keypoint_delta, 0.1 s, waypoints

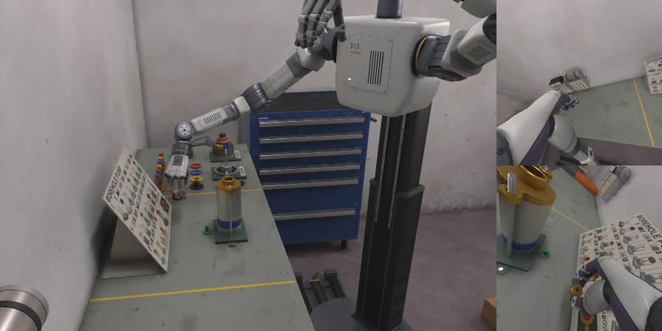R -245 684 1372, 0 100 0, -15 0 -99, 20, tips 15 29 125, 24 62 126, 7 64 125, -10 41 57, -22 42 51. L 146 93 871, 0 100 0, 79 0 61, 96, tips 15 12 123, 21 -106 124, 4 -106 125, -13 -107 122, -28 -104 102. Base. Camera 1589, 0 39 92, 100 1 0

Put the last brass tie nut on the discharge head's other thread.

R539451491488500484511500513t502513497i499493498m500495498r501499501l501499501 L500499500501501500501501500 B500500500
